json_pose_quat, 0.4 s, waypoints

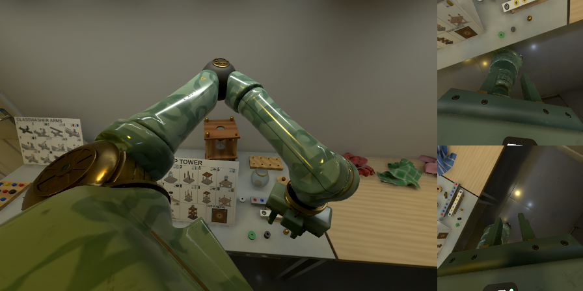R 334 -395 502, 38 0 -92, 0 -100 0, 34. L 305 81 310, -1 1 -100, 27 -96 -1, 46. Base. Head 51 40. Camera 84 66 704, 48 59 -65, 78 -63 0
{"right": {"position": [0.334, -0.395, 0.502], "rotation": [0.001, 0.981, -0.002, 0.196], "gripper": 0.034}, "left": {"position": [0.305, 0.081, 0.310], "rotation": [0.003, -0.990, -0.139, 0.004], "gripper": 0.046}, "base": [0.000, 0.000, 0.000], "head": [0.893, 0.703]}

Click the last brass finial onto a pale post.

{"right": {"position": [0.335, -0.396, 0.502]}, "left": {"position": [0.306, 0.081, 0.310]}, "base": [0.019, -0.019, 0.055]}
